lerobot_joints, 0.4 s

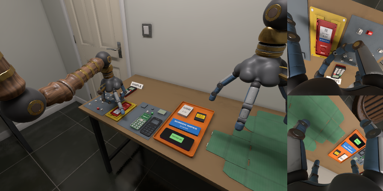R joints 55 76 -109 105 71 -76 -35, 624 -267 1045, 0 0 -100, 0 100 0, 195, tips 0 -110 179, 109 0 179, 0 109 179, -109 0 179. L joints 15 3 2 93 4 -92 -44, 571 372 844, 9 -4 -99, -89 45 -10, 13, tips 0 17 163, 144 0 159, 0 -15 163, -141 0 161. Torso joints 585. Base. Camera 105 -255 1358, 64 55 -53, 63 -78 -5
{"right_j1.pos": 54.6, "right_j2.pos": 76.5, "right_j3.pos": -109.3, "right_j4.pos": 105.4, "right_j5.pos": 71.2, "right_j6.pos": -75.6, "right_j7.pos": -34.5, "right_grip.pos": 100, "right_thumb_x.pos": 0.0, "right_thumb_y.pos": -109.6, "right_thumb_z.pos": 178.9, "right_index_x.pos": 109.4, "right_index_y.pos": 0.0, "right_index_z.pos": 179.0, "right_middle_x.pos": 0.0, "right_middle_y.pos": 109.4, "right_middle_z.pos": 179.0, "right_ring_x.pos": -109.4, "right_ring_y.pos": 0.0, "right_ring_z.pos": 179.0, "left_j1.pos": 15.2, "left_j2.pos": 3.5, "left_j3.pos": 2.3, "left_j4.pos": 93.4, "left_j5.pos": 3.8, "left_j6.pos": -92.4, "left_j7.pos": -43.8, "left_grip.pos": 7, "left_thumb_x.pos": 0.0, "left_thumb_y.pos": 17.4, "left_thumb_z.pos": 162.7, "left_index_x.pos": 144.0, "left_index_y.pos": -0.1, "left_index_z.pos": 159.5, "left_middle_x.pos": 0.1, "left_middle_y.pos": -15.4, "left_middle_z.pos": 162.7, "left_ring_x.pos": -141.4, "left_ring_y.pos": 0.0, "left_ring_z.pos": 161.4, "t1.pos": 584.9, "forward.pos": 0.0, "left.pos": 0.0, "turn_left.pos": 0.0}

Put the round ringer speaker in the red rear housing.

{"right_j1.pos": 54.7, "right_j2.pos": 76.5, "right_j3.pos": -109.3, "right_j4.pos": 105.5, "right_j5.pos": 71.1, "right_j6.pos": -75.6, "right_j7.pos": -34.5, "right_grip.pos": 100, "right_thumb_x.pos": 0.0, "right_thumb_y.pos": -109.6, "right_thumb_z.pos": 178.9, "right_index_x.pos": 109.4, "right_index_y.pos": 0.0, "right_index_z.pos": 179.0, "right_middle_x.pos": 0.0, "right_middle_y.pos": 109.4, "right_middle_z.pos": 179.0, "right_ring_x.pos": -109.4, "right_ring_y.pos": 0.0, "right_ring_z.pos": 179.0, "left_j1.pos": 12.4, "left_j2.pos": 4.5, "left_j3.pos": 0.2, "left_j4.pos": 89.4, "left_j5.pos": 5.4, "left_j6.pos": -87.2, "left_j7.pos": -39.5, "left_grip.pos": 6, "left_thumb_x.pos": 0.0, "left_thumb_y.pos": 16.9, "left_thumb_z.pos": 162.0, "left_index_x.pos": 144.5, "left_index_y.pos": -0.1, "left_index_z.pos": 159.1, "left_middle_x.pos": 0.1, "left_middle_y.pos": -14.7, "left_middle_z.pos": 162.1, "left_ring_x.pos": -141.3, "left_ring_y.pos": 0.0, "left_ring_z.pos": 161.6, "t1.pos": 585.0, "forward.pos": 0.0, "left.pos": -0.1, "turn_left.pos": 0.0}
